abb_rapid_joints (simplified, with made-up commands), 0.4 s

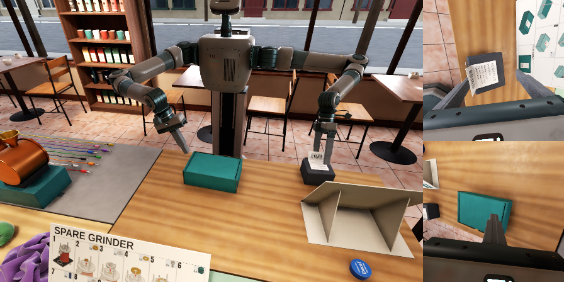R joints 80 31 -81 95 -86 72 60, 632 -34 171, -1 43 -90, 2 -90 -43, 0. L joints 102 96 -117 125 64 -62 -44, 458 550 121, 37 7 -93, 91 16 38, 122. Torso joints 676. Base. Camera 1369 303 756, -80 -24 -56, -28 96 -1
T_ROB_R: MoveAbsJ [79.7,30.7,-81.4,94.7,-86.2,71.7,59.9], v10, fine, tool0;
T_ROB_R: g_MoveTo 0.0;
T_ROB_L: MoveAbsJ [102.0,96.1,-116.7,124.9,64.0,-62.2,-44.4], v10, fine, tool0;
T_ROB_L: g_MoveTo 122.2;
Set_torso [676.4];
Set_base [0.0,0.0,0.0];

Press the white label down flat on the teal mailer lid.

T_ROB_L: MoveAbsJ [101.1,97.4,-116.9,126.4,62.9,-61.8,-44.0], v30, fine, tool0;
T_ROB_L: g_MoveTo 98.0;
Set_base [0.1,0.1,0.0];
